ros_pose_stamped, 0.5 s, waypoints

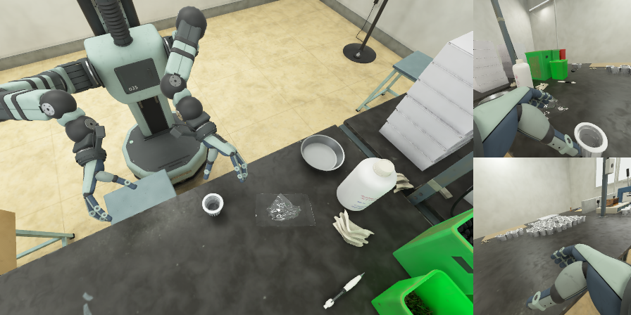R 658 -163 895, 70 52 -50, 60 -80 -1, 76, tips 13 -5 104, 17 84 105, 3 84 105, -11 84 102. L 705 89 877, 65 -33 -68, -59 -79 -18, 81, tips 13 11 103, 17 -89 104, 3 -90 105, -11 -90 102. Camera 968 -20 1428, -46 26 -85, 46 89 1
right_pose: {position: {x: 0.6585, y: -0.1632, z: 0.8952}, orientation: {x: -0.821, y: -0.270, z: -0.476, w: 0.160}}
right_gripper: {position: 0.0761}
right_thumb: {thumb_x: 0.0126, thumb_y: -0.0050, thumb_z: 0.1042}
right_index: {index_x: 0.0174, index_y: 0.0837, index_z: 0.1053}
right_middle: {middle_x: 0.0031, middle_y: 0.0836, middle_z: 0.1052}
right_ring: {ring_x: -0.0108, ring_y: 0.0840, ring_z: 0.1022}
left_pose: {position: {x: 0.7053, y: 0.0895, z: 0.8766}, orientation: {x: 0.858, y: -0.325, z: 0.396, w: 0.042}}
left_gripper: {position: 0.0806}
left_thumb: {thumb_x: 0.0130, thumb_y: 0.0106, thumb_z: 0.1032}
left_index: {index_x: 0.0174, index_y: -0.0895, index_z: 0.1040}
left_middle: {middle_x: 0.0035, middle_y: -0.0898, middle_z: 0.1051}
left_ring: {ring_x: -0.0108, ring_y: -0.0903, ring_z: 0.1022}

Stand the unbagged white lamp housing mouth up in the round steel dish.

right_pose: {position: {x: 0.6585, y: -0.1634, z: 0.8952}, orientation: {x: -0.821, y: -0.270, z: -0.476, w: 0.160}}
right_gripper: {position: 0.0764}
right_thumb: {thumb_x: 0.0127, thumb_y: -0.0049, thumb_z: 0.1042}
right_index: {index_x: 0.0174, index_y: 0.0831, index_z: 0.1052}
right_middle: {middle_x: 0.0030, middle_y: 0.0834, middle_z: 0.1052}
right_ring: {ring_x: -0.0108, ring_y: 0.0838, ring_z: 0.1022}
left_pose: {position: {x: 0.6878, y: 0.0663, z: 0.8693}, orientation: {x: 0.877, y: -0.238, z: 0.403, w: 0.112}}
left_thumb: {thumb_x: 0.0132, thumb_y: 0.0099, thumb_z: 0.1033}
left_index: {index_x: 0.0174, index_y: -0.0895, index_z: 0.1044}
left_middle: {middle_x: 0.0035, middle_y: -0.0900, middle_z: 0.1051}
